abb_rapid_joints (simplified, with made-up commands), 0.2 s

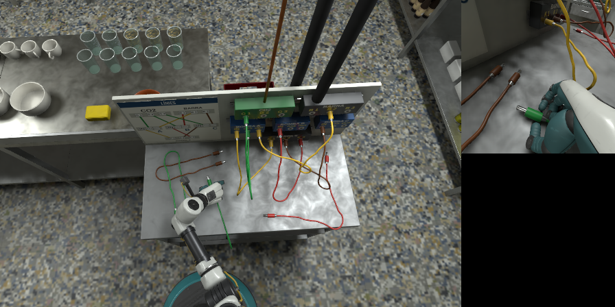R joints 14 3 69 -42 -71 123, 499 -382 836, 46 -11 -88, -24 -97 0, 12, tips 18 28 106, 17 66 107, 6 44 74, -10 40 66, -21 39 59. Torso joints 444. Base. Camera 194 -285 2003, 30 -20 -93, -56 -83 -1
MoveAbsJ [14.2,3.4,69.0,-41.8,-71.3,123.1], v10, fine, tool0;
g_MoveTo 12.4;
Set_thumb [17.6,27.6,106.0];
Set_index [17.4,66.4,107.3];
Set_middle [6.3,43.6,74.0];
Set_ring [-9.8,39.8,66.0];
Set_little [-21.4,39.2,59.4];
Set_torso [444.4];
Set_base [0.0,0.0,0.0];

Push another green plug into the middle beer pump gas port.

MoveAbsJ [14.2,3.5,68.5,-41.7,-71.0,123.3], v20, fine, tool0;
g_MoveTo 12.6;
Set_thumb [17.5,27.8,106.6];
Set_index [17.2,66.4,107.5];
Set_middle [6.3,43.0,73.6];
Set_ring [-9.8,40.8,66.0];
Set_little [-21.2,39.3,59.4];
